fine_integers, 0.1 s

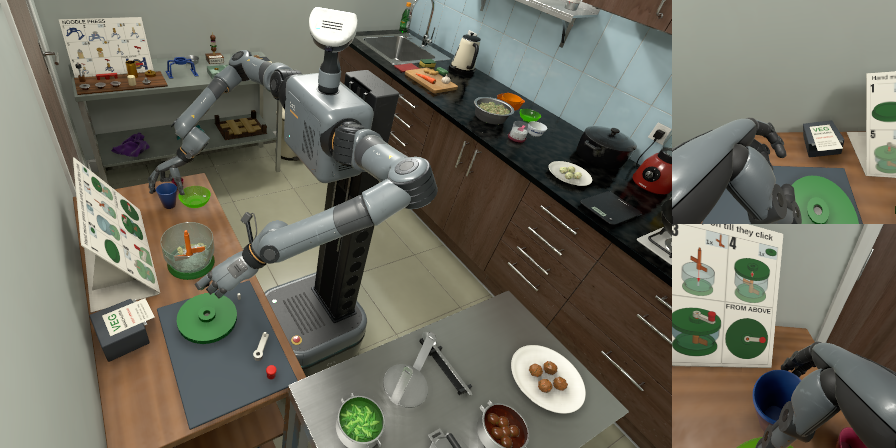R 500 -326 870, 21 36 -91, 87 -49 0, 89, tips 17 -6 124, 28 99 125, 6 99 125, -13 40 66. L 516 302 1026, 18 -45 -88, -93 -36 0, 21, tips 17 -20 107, 26 -72 109, 6 -44 75, -13 -40 66. Base. Camera 697 1022 1892, -45 -60 -66, -86 50 12
50037,-32650,87005,-24844,-14584,-5411,8931,1672,-644,12382,2838,9933,12522,560,9941,12501,-1313,4042,6635,51626,30192,102635,23089,-15828,5946,2105,1736,-2031,10741,2628,-7200,10854,560,-4372,7473,-1312,-4036,6633,0,0,0

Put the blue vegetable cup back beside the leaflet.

50075,-32610,86488,-24860,-14576,-5414,8944,1682,-653,12392,2814,9929,12524,560,9961,12501,-1315,4042,6646,51626,30180,102636,23087,-15823,5940,2104,1723,-2090,10791,2584,-7210,10848,560,-4373,7484,-1336,-4072,6610,0,-1,-1
